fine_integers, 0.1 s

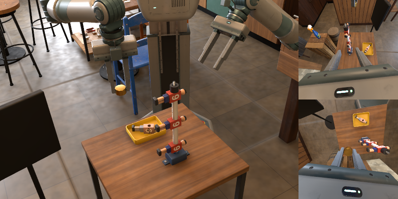R 723 -191 386, 0 0 -100, -19 98 0, 35. L 570 118 367, 45 -56 -70, -78 -63 0, 60. Base. Camera 1607 -67 978, -81 -3 -59, 1 100 -6
72300,-19130,38581,-3019,31229,18,3535,57044,11772,36684,23679,-11281,9958,6011,0,0,0

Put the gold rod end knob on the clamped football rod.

71189,-15009,40879,-6269,30754,25,2503,57028,11777,36690,23680,-11286,9962,6012,2,-19,-1
